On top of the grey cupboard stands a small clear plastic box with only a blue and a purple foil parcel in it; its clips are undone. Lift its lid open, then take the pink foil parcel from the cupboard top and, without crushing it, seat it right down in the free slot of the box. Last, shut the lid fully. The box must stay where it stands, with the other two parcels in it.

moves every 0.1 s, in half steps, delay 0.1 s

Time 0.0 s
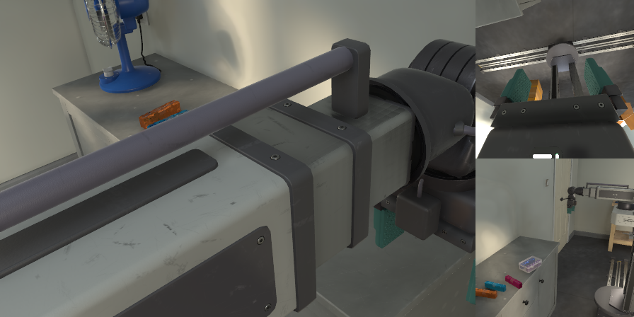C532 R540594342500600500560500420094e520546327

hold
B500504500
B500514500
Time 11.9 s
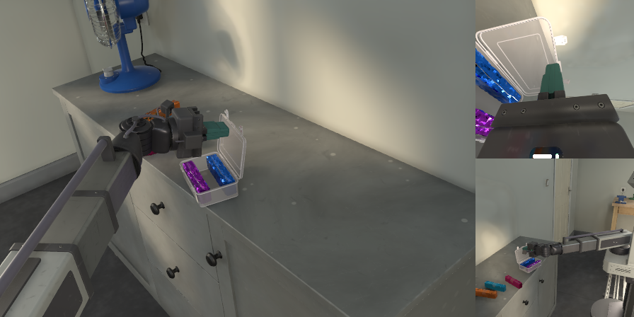C532 R483628486592519534518402507000e434619445

R500452500e500458500
R500442500e500454500
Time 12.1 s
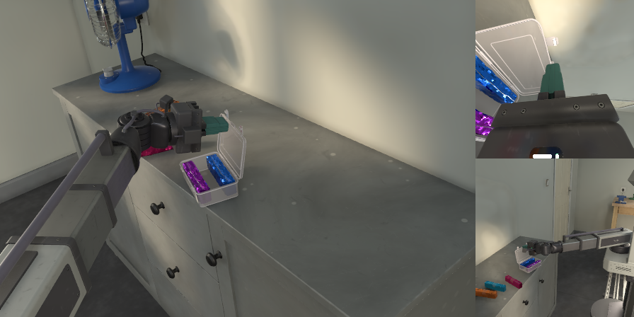C532 R483624486592519534518402507000e434616445

R500442500e499454498
R500446500e500454500
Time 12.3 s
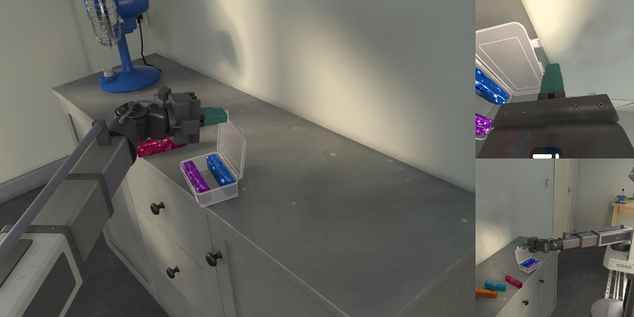C532 R483618486592518534517402506000e434611445

R500448500e500454500
R500452500e500456500
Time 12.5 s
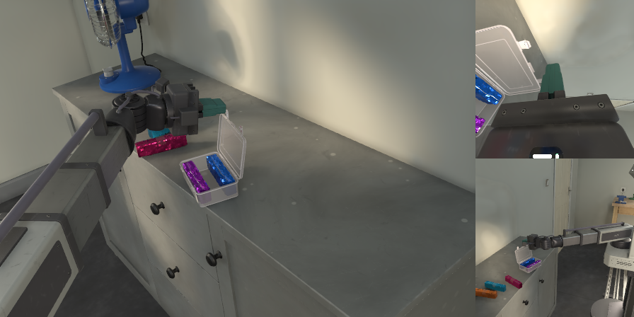C532 R483613486592518534517402506000e434606445

R500464500e502458499
R500482500
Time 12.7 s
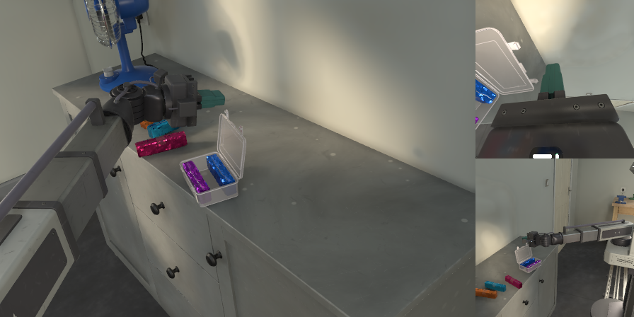C532 R483608486592519534518402507000e434598445

hold
R500502500
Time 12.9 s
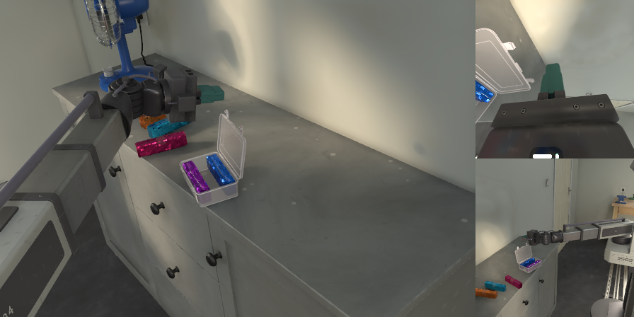C532 R483607486592519534518402507000e434598445

hold
hold
R493510506498492507540
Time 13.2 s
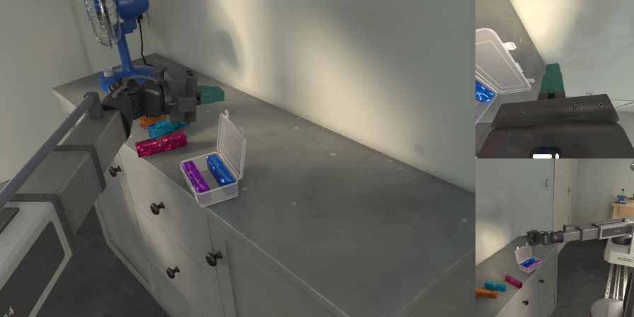C532 R483607486592519534518402507000e434598445

R485522514495486514540
R477530521493478519540
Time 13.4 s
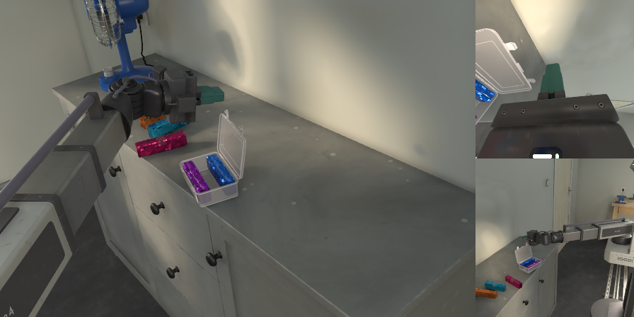C532 R482609487590522537521403508000e434598444

R473538524489474522540
R471542524487472522538
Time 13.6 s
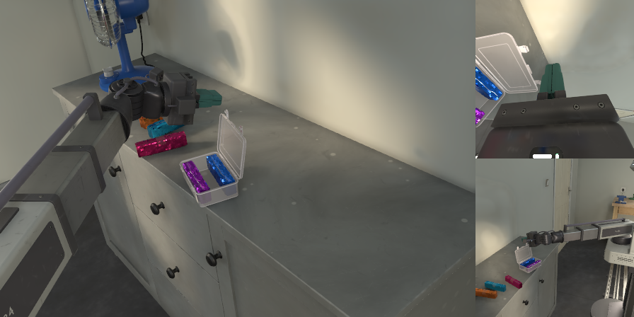C532 R479612490585530544527405513008e434598443

R470542527485470521500
R470542527485470521500
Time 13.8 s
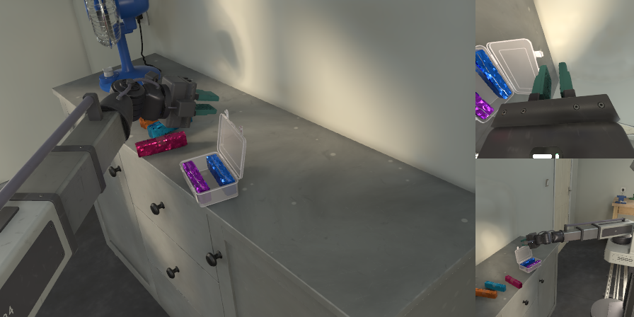C532 R477615492579536549531407519022e434598443

R470540525483470521500
R470538525483470521500
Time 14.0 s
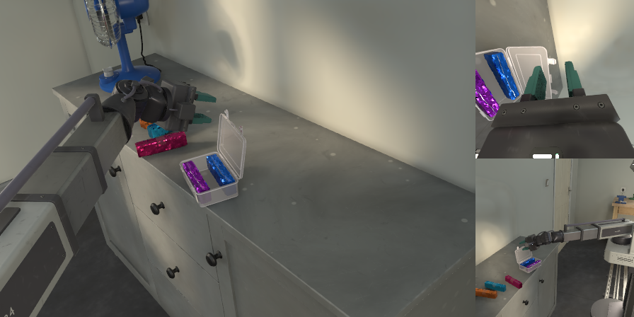C532 R473621495568547556536412530042e436598443

R470538527483470519500
R470536527480472518500
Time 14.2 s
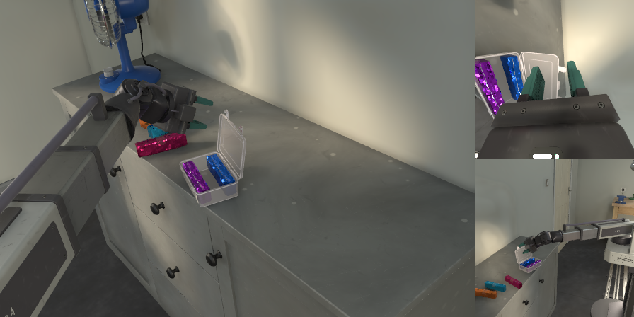C532 R470625498558555560538416539042e437598445

R470536527478472518500
R471534524478472517500
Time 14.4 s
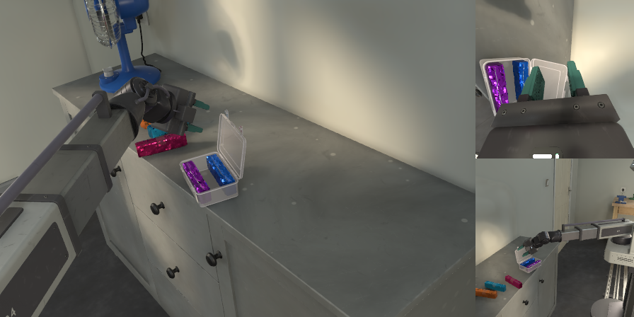C532 R467628500551561561539421547042e438598446

R471532524479470514500
R470532525479470514500
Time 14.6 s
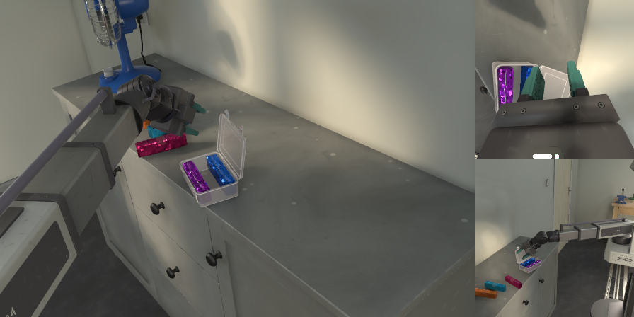C532 R464632504538570560537429559042e440598450

R470530527477470513500
R472526526476472511500
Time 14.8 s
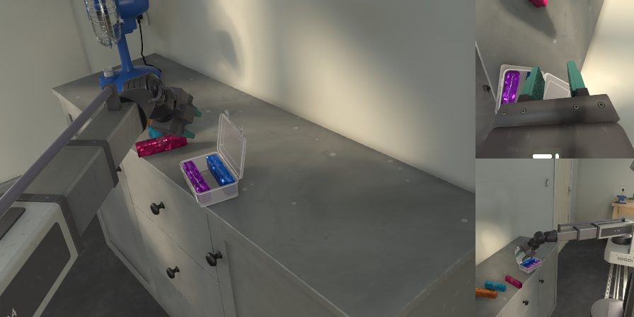C532 R460635506528576558534435569042e442598455

R470526527476472511500
R470524527475472509500
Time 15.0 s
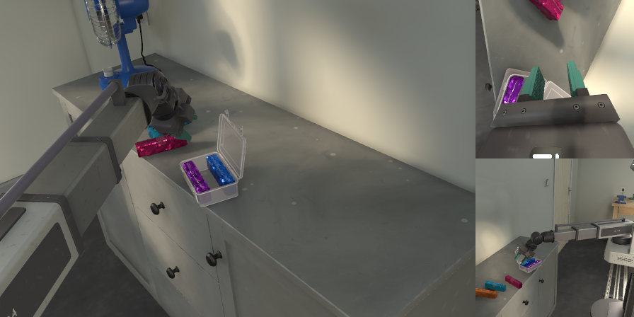C532 R457638509520582554528443577042e443598460

R470522527473470507500
R470520525472470505500
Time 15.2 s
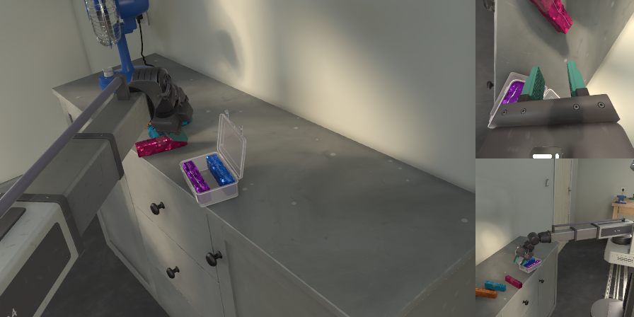C532 R455640511514586549523449583042e443598463

R471518524474472505500
R472516526474472503500
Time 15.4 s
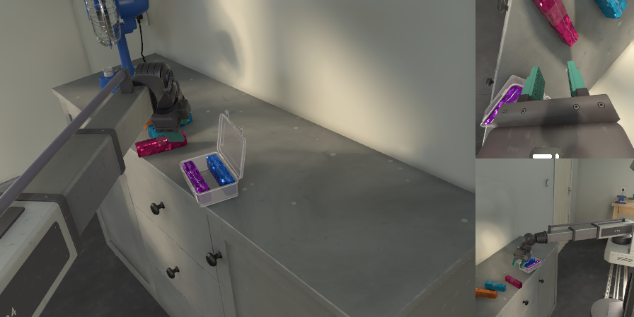C532 R451642514507591541514458590042e443598469

R472514526475472501500
R470512527475472499500
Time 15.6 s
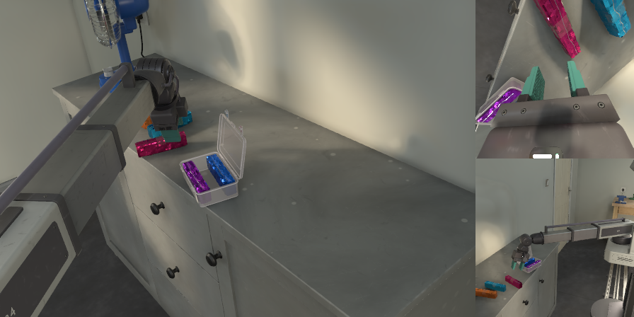C532 R448644517502594533505467594042e443598476

R470510525475472499500
R472508526475472499500
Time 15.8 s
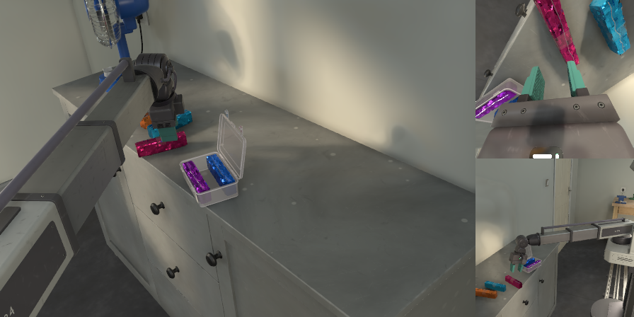C532 R444645520499598522492478597042e441598487

R472506526474472497500
R475504521478476496500
